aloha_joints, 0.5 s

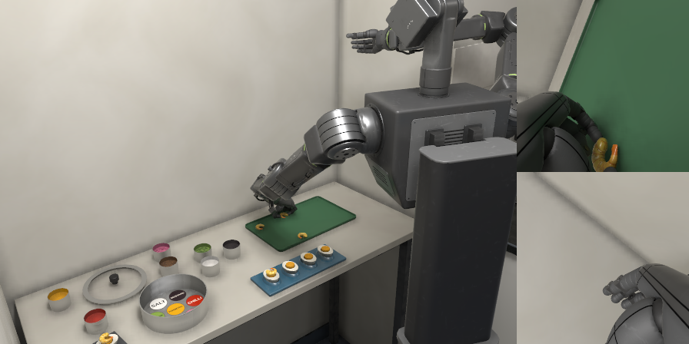R joints 129 37 -97 125 -136 62 10, 503 16 655, 51 86 -2, 83 -50 -25, 81, tips 13 -10 103, 18 89 104, 3 90 105, -11 90 102, -24 88 86. L joints 44 19 -41 29 90 -47 -111, 620 223 4, 34 6 -94, -20 98 -1, 16, tips 14 -18 91, 14 -58 91, 5 -36 59, -8 -34 53, -18 -33 48. Torso joints 901. Base. Camera -883 573 871, 90 -16 -40, -20 -98 -6
[0.769, 0.336, -0.717, 0.512, 1.576, -0.828, -1.932, 0.20, 0.014, -0.018, 0.091, 0.014, -0.058, 0.091, 0.005, -0.036, 0.059, -0.008, -0.034, 0.053, -0.018, -0.033, 0.048, 2.258, 0.650, -1.701, 2.185, -2.373, 1.077, 0.175, 1.00, 0.013, -0.010, 0.103, 0.018, 0.089, 0.104, 0.003, 0.090, 0.105, -0.011, 0.090, 0.102, -0.024, 0.088, 0.086, 0.901, 0.000, 0.000, 0.000]

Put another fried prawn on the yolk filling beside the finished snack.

[0.665, 0.460, -0.848, 0.840, 1.423, -0.625, -1.441, 0.17, 0.014, -0.020, 0.090, 0.014, -0.055, 0.091, 0.005, -0.037, 0.058, -0.008, -0.034, 0.051, -0.018, -0.034, 0.047, 2.259, 0.650, -1.701, 2.185, -2.373, 1.076, 0.175, 1.00, 0.013, -0.010, 0.103, 0.018, 0.089, 0.104, 0.003, 0.090, 0.105, -0.011, 0.090, 0.102, -0.024, 0.088, 0.086, 0.901, 0.000, 0.000, 0.000]
